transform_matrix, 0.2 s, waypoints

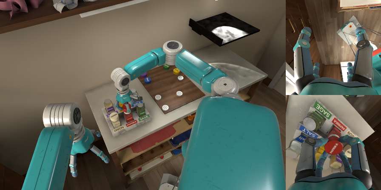R 483 -218 904, 0 -1 -100, 76 65 -1, 39, tips 0 -26 122, 27 0 123, 0 27 123, -26 0 123. L 445 126 1088, 0 0 -100, 0 -100 0, 126, tips 0 73 123, 73 0 123, 0 -73 123, -73 0 123. Base. Camera 153 285 1659, 28 -60 -75, -93 -36 -5
right matrix: -0.655 0.756 0.000 0.483 0.756 0.655 -0.011 -0.218 -0.008 -0.007 -1.000 0.904; gripper: 0.039; thumb: 0.000 -0.026 0.122; index: 0.027 0.000 0.123; middle: 0.000 0.027 0.123; ring: -0.026 0.000 0.123
left matrix: 1.000 0.000 -0.003 0.445 0.000 -1.000 -0.001 0.126 -0.003 0.001 -1.000 1.088; gripper: 0.126; thumb: 0.000 0.073 0.123; index: 0.073 0.000 0.123; middle: 0.000 -0.073 0.123; ring: -0.073 0.000 0.123
base: 0.000 0.000 0.000

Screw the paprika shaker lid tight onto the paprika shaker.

right matrix: -0.655 0.756 0.000 0.483 0.755 0.655 -0.011 -0.218 -0.008 -0.007 -1.000 0.899; gripper: 0.025; thumb: 0.000 -0.005 0.112; index: -0.004 0.000 0.106; middle: 0.000 -0.004 0.106; ring: 0.005 0.000 0.107
left matrix: 1.000 0.000 -0.002 0.445 0.000 -1.000 -0.001 0.126 -0.002 0.001 -1.000 1.088
